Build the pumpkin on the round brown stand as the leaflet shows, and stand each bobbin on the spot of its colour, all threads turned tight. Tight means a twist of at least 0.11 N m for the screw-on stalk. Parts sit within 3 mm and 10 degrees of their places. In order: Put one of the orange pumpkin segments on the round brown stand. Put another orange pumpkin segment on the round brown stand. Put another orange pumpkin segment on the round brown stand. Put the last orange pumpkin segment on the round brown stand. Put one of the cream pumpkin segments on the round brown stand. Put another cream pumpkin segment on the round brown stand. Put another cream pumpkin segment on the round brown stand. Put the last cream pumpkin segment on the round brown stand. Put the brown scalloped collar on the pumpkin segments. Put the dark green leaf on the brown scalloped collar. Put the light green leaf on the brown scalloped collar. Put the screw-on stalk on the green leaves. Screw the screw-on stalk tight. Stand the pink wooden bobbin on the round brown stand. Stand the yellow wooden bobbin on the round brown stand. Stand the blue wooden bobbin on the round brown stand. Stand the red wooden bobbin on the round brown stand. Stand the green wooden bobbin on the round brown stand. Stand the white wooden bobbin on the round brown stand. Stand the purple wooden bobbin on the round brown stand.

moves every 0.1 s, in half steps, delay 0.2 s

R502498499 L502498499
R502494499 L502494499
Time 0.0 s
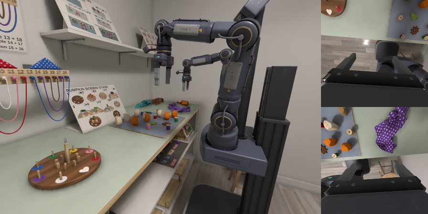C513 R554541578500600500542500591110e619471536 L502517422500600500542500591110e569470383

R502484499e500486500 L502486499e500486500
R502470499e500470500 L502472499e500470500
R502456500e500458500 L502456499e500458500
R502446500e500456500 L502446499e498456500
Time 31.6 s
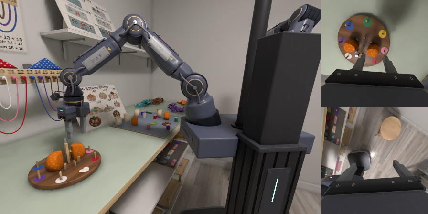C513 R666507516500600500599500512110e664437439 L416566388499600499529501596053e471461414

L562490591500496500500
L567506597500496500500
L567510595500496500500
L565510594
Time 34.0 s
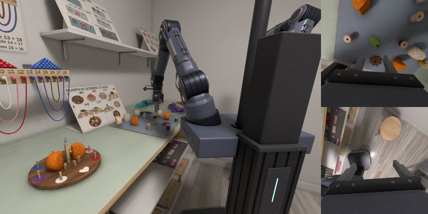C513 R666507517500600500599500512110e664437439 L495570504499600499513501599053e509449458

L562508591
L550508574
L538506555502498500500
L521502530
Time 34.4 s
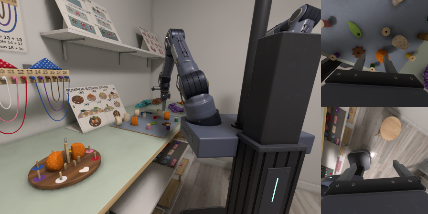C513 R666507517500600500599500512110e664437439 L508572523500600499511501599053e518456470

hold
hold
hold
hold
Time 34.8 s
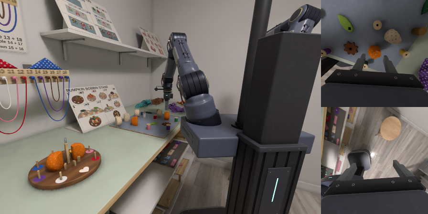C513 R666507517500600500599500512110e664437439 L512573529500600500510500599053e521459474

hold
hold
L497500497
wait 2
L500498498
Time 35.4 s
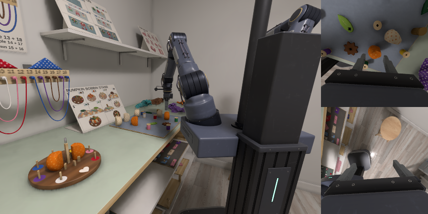C513 R666507517500600500599500512110e664437439 L511573529500600500510500599053e521459474

L500502498500500500514
L501518496500502500500
L501538496
L501552496
L500556498
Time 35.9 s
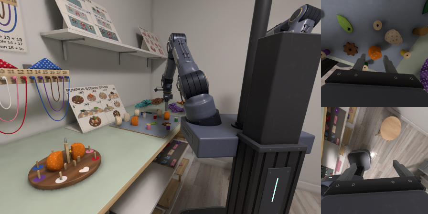C513 R666507516500600500599500512110e664437439 L511576528500600500511500599053e521460475

L500548498
L499538498
L498520500
hold
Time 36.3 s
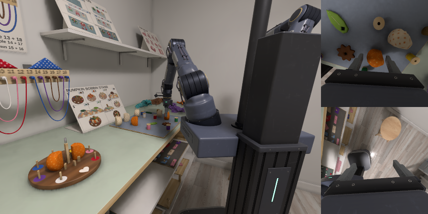C513 R666507517500600500599500512110e664437439 L511586528500600500511500599067e521466480

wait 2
L500498498500500500460
L499500498500500500460
L499500498500500500460
L499498498500500500460
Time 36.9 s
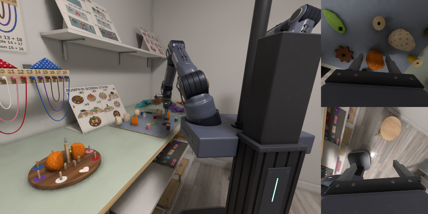C513 R666507516500600500599500512110e664437439 L511588528500600500511500599067e521468481

L500498498500500500460
L500498498502500500490
L494488490502500500490
L482468473500496500490
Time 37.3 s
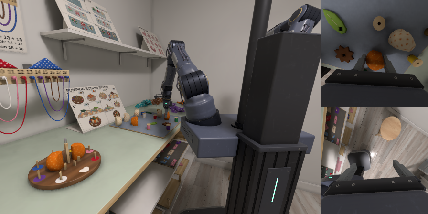C513 R666507517500600500599500512110e664437439 L511588528500600500511500599049e521468481

L465456450500490500500
L450458428500484500500
L440466411500480500500
L435474406498480500500
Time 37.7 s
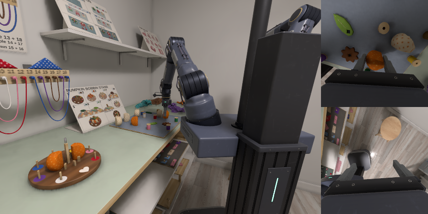C513 R666507517500600500599500512110e664437439 L508583524500600500508500600049e519463477

L434480408498480500500
L434484408500480500500
L433484403500478500500
L435486404500478500500
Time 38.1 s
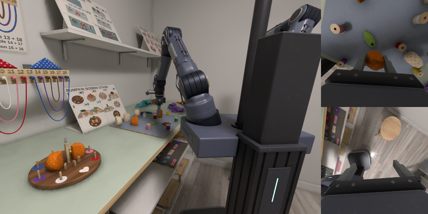C513 R666507516500600500599500512110e664437439 L495578506500600500494500600049e512454465

L435486406500480500500
L437486404500480500500
L438486402498480500500
L438486402498480500500
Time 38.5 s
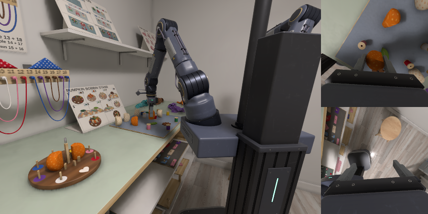C513 R666507516500600500599500512110e664437439 L482575487500600501480499598049e504448454

L438486400500480502500
L442486401500480502500
L444486402500480500500
L446486402500480500500
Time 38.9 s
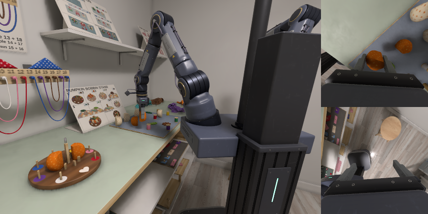C513 R666507516500600500599500512110e664437439 L469572467500600500466500594049e498445442

L445486398500478500500
L447486398498480500500
L449486399500480500500
L449486399500480502500
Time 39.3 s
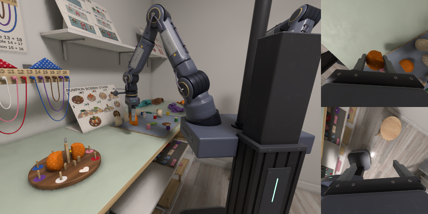C513 R666507516500600500599500512110e664437439 L457570447500600501452499588049e495444431

L452486395500478502500
L452486395500480500500
L454486396500480500500
L454486394500480500500
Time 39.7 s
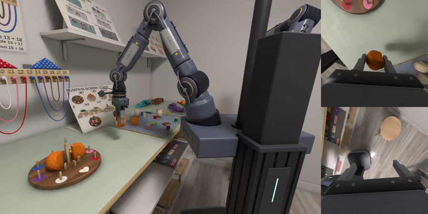C513 R666507516500600500599500512110e664437439 L447567426500600500440499580049e492444425

L454486394500480502500
L456488394500480500500
L455488396498480500500
L455490396498480500500
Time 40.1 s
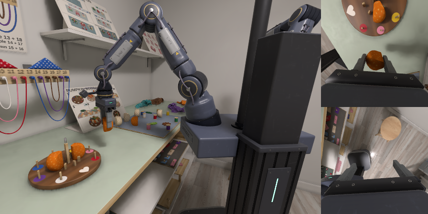C513 R666507516500600500599500512110e664437439 L437564405499600501429499571049e487447421

L457496399500480502500
L456504394500480502500
L464514413500484502500
L475526436500488500500
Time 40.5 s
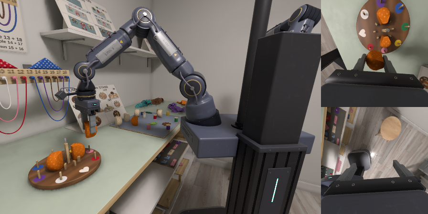C513 R666507516500600500599500512110e664437439 L428562384500600500420500560049e478454417

L486526466
L496514484
L501502496500500502500
hold
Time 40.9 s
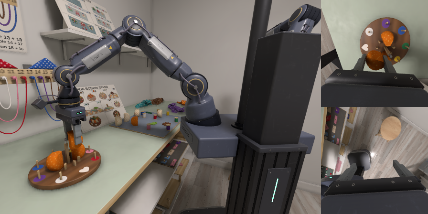C513 R666507516500600500599500512110e664437439 L422567370500600500415500552049e469463412

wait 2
L502498500
L501498502
hold
L502498500
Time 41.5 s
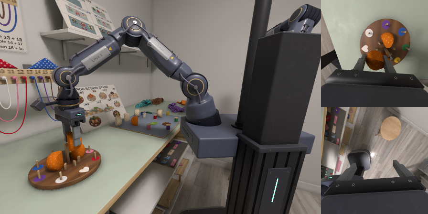C513 R666507516500600500599500512110e664437439 L421567370499600500415499552049e469463412

hold
hold
L500514498
L500532498
L498544500
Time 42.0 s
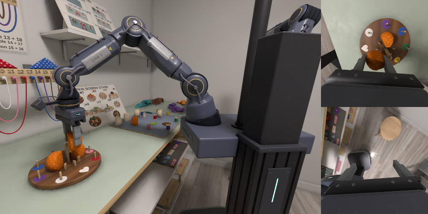C513 R666507516500600500599500512110e664437439 L422567370499600500415499552049e469463412

L498544501
L498542500
L500538500
L502530500
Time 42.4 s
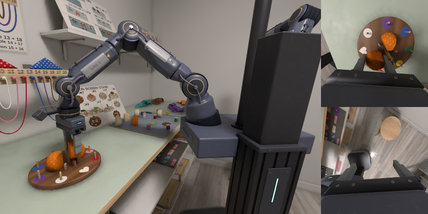C513 R666507516500600500599500512110e664437439 L421576370500600500415499552049e466467412

L502526500
L502526499
L502524499
L502514499
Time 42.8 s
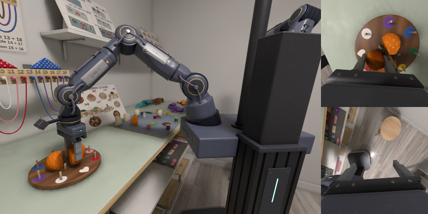C513 R666507516500600500599500512110e664437439 L421583370499600500415499552049e463472411

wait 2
L502498499500500500510
L504498499500500500504
hold
L502498499
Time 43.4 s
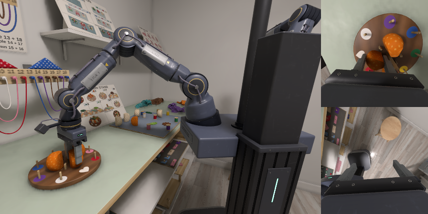C513 R666507516500600500599500512110e664437439 L421585370499600500415499552049e462474410

hold
hold
hold
hold
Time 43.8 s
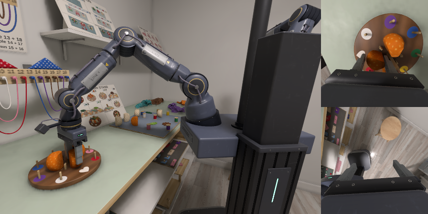C513 R666507516500600500599500512110e664437439 L421585370499600500415499552053e462473410

hold
L502470499
L502436499
L500406500
L502396500
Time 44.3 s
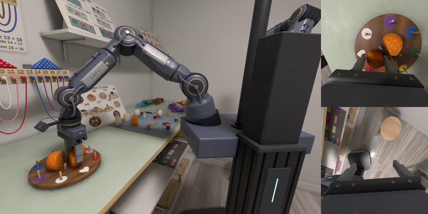C513 R666507516500600500599500512110e664437439 L421582370499600500415499552053e463472411

L503388505
L507396514
L514414545
L523444576500502498500
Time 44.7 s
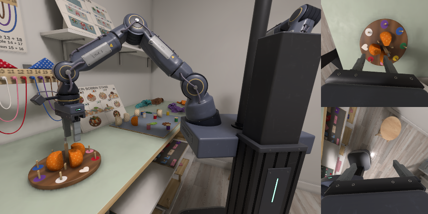C513 R666507516500600500599500512110e664437439 L421561371499600500415499552053e471461413

L528478595500504498500
L529504602500504500500
L529518606500504500500
L529520606500504498500
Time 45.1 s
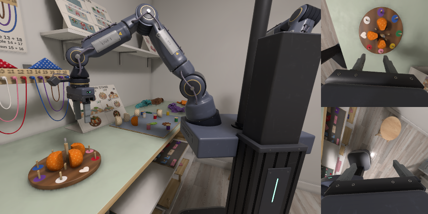C513 R666507516500600500599500512110e664437439 L426551386499600500416499554053e482450417

L529520606500504498500
L530520604500504500500
L531520607502504500500
L530520602502504500500
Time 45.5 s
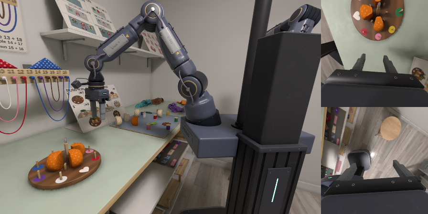C513 R666507516500600500599500512110e664437439 L431556408500600500417500556053e488446422

L529520606500504500500
L528520604500504500500
L530520604500504498500
L530520604502504499500
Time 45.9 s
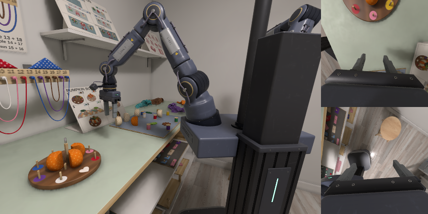C513 R666507516500600500599500512110e664437439 L437560430499600500419500558053e492445426

L529520606502504500500
L529520602500504500500
L530520602500504500500
L529520606500504500500
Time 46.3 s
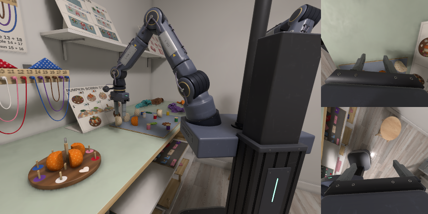C513 R666507517500600500599500512110e664437439 L443564452500600500420500560053e492446435

L529520606502504500500
L529520606502504500500
L529518600502504500500
L528518595500504500500
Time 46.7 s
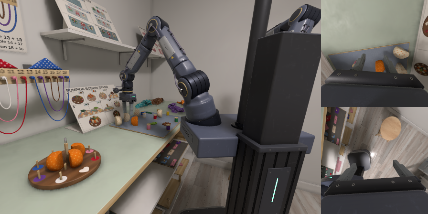C513 R666507517500600500599500512110e664437439 L449569474500600500422500563053e494450447

L524514580
L516510560
L508506533502502500500
L503502511
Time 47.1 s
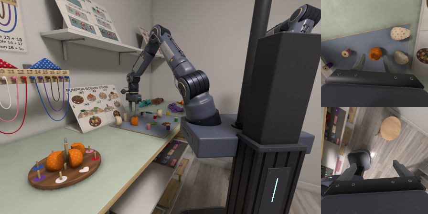C513 R666507517500600500599500512110e664437439 L454572492500600499423500564053e497456459

hold
hold
hold
hold
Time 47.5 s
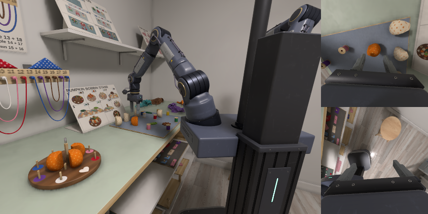C513 R666507516500600500599500512110e664437439 L455573495500600500424500565053e497458461

L501498496
hold
L499498496
hold
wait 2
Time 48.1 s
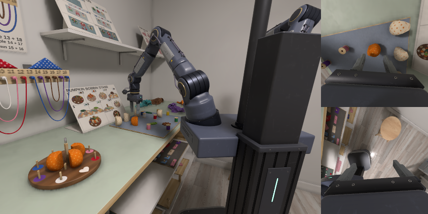C513 R666507516500600500599500512110e664437439 L455573495500600500424500565053e497457461

L500520498500498498514
L501540496
L501554496
L500554498
L500550498
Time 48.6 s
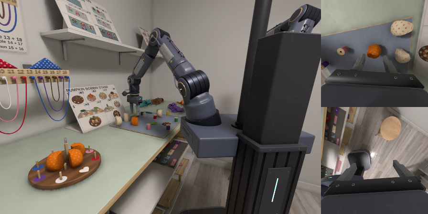C513 R666507516500600500599500512110e664437439 L455577494501600500423500564053e496460462

L500538498
L500520498
L500506498
hold
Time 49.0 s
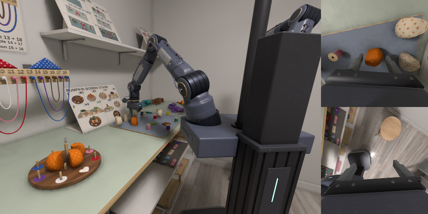C513 R666507517500600500599500512110e664437439 L455587494501600500423501564067e493466466

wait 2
L500498500500500500460
L500498500500500500460
L500498498500500500460
hold
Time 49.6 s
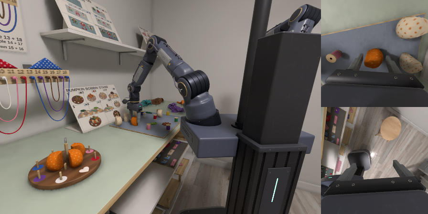C513 R666507516500600500599500512110e664437439 L455588494501600500423500564067e492467466

L500498498500500500460
L500498498500500500490
L499496496500500500490
L492476482500500500490
L482454463
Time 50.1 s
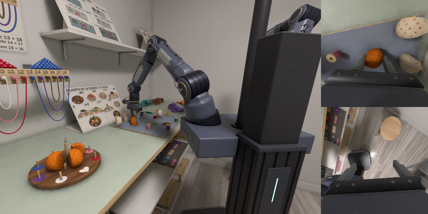C513 R666507516500600500599500512110e664437439 L455588494501600500423501564049e492467466

L471442435500498500500
L463446415500496500500
L456454405500496500500
L452460402500496500500
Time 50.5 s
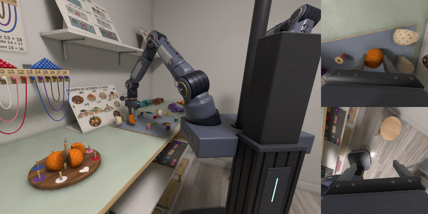C513 R666507517500600500599500512110e664437439 L451581487501600500423500564049e492461460

L453464400
L455466400500496500500
L453466398
L453466400498496500500
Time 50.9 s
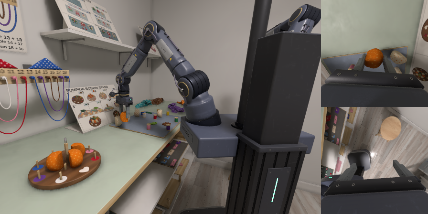C513 R666507516500600500599500512110e664437439 L442572468501600501421500562049e489454448

L451466399
L453468400500496500500
L453468398500496500500
L455468400500496500500
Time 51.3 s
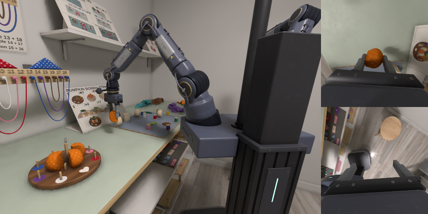C513 R666507516500600500599500512110e664437439 L432566448501600500420501560049e486452438

L453466398
L451466397500496502500
L451468397
L453468400500496500500
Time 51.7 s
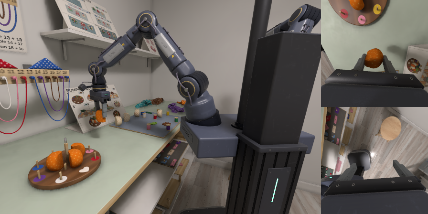C513 R666507517500600500599500512110e664437439 L422559427501600500419501558049e483452430

L453472398
L453478398500496500500
L453492398
L455508400500496500500
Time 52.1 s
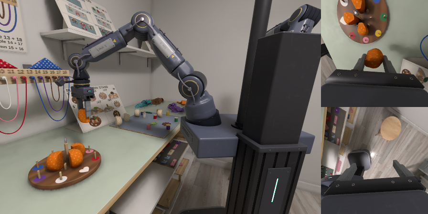C513 R666507516500600500599500512110e664437439 L412553407501600500417501556049e477455424

L460538412
L468564430500498502500
L482572456498498501500
L493560480
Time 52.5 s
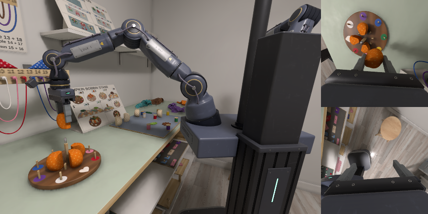C513 R666507516500600500599500512110e664437439 L403555387501600500416501554049e467466417

L499534496
hold
hold
hold
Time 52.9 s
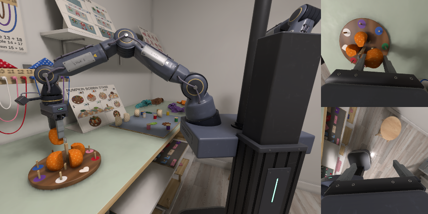C513 R666507516500600500599500512110e664437439 L400567381501600499415501553049e462474414

hold
hold
hold
L502498500
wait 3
L504514499502500500500
L504530499502502500500
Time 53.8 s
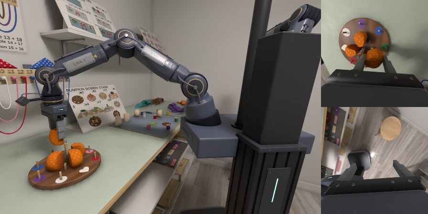C513 R666507516500600500599500512110e664437439 L400567381501600499415501553049e462474414

L507544498
L505542497
L505542497
L502536499
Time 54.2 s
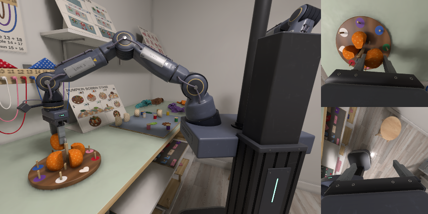C513 R666507516500600500599500512110e664437439 L400574381501600500416501554049e461477414

L502532499
L502528499
L502526500
L502522500
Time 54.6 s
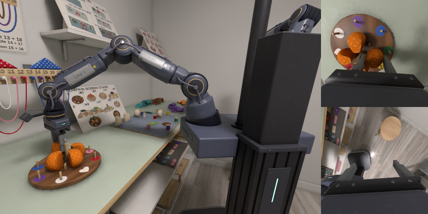C513 R666507516500600500599500512110e664437439 L401581381501600500416501554049e458481413

L502512500
hold
hold
L502498500500500500510
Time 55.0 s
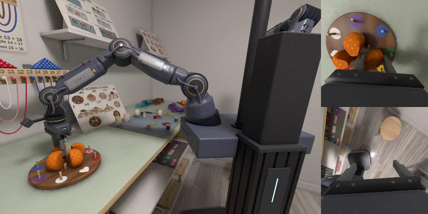C513 R666507516500600500599500512110e664437439 L401585381501600500416501554049e457483413

L500498500500500500504
hold
hold
hold
L502498499
